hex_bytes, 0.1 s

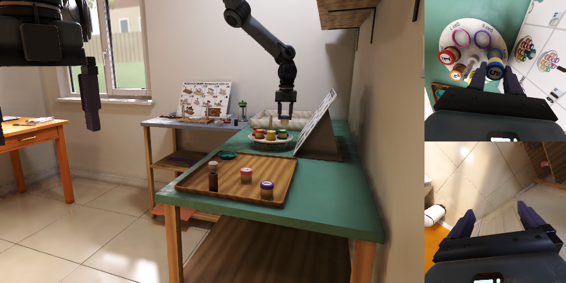R -205 67 340, 0 100 0, 76 0 65, 94. L 341 231 1307, 0 100 0, 96 0 -28, 38. Base. Camera 374, 0 26 97, 100 2 0

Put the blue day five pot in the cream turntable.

800800800800800800000800800800800800800B11800800800
